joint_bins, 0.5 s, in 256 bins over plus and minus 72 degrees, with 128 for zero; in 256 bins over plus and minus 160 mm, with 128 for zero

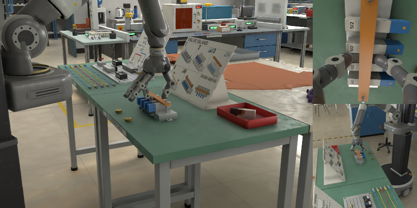R joints 19 49 34 97 -50 52 -143, 631 60 872, 0 1 -100, -94 33 0, 37, tips 0 -33 175, 30 123 158, 0 27 178, -30 123 159. Torso joints 788. Camera -409 -1048 1289, 65 70 -29, 73 -69 -1

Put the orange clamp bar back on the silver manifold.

128 126 129 129 129 129 128 66 128 126 130 128 131 126 128 136 130 128 129 127 128
